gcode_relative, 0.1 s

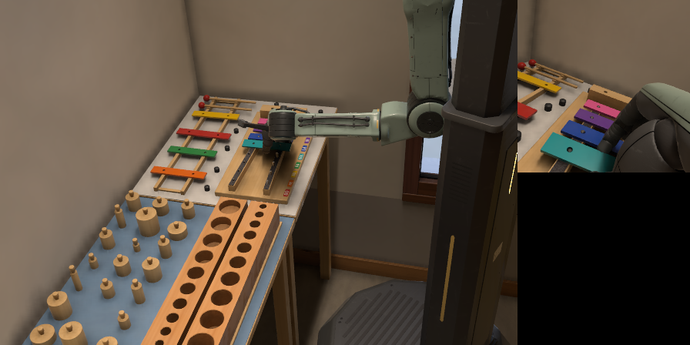R 484 20 790, 41 -5 -91, 37 -90 21, 12, tips 19 34 148, 21 76 150, 9 54 76, -13 52 67. Base. Camera -510 1148 1814, 54 -59 -60, -77 -63 -8

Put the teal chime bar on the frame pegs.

G91 G1 X-0.1 Y-0.1 Z-1.2 A0.0 B0.0 C0.0 S0.0
M100 (thumb) 0.1 -2.0 0.6
M100 (index) -0.8 2.5 1.3
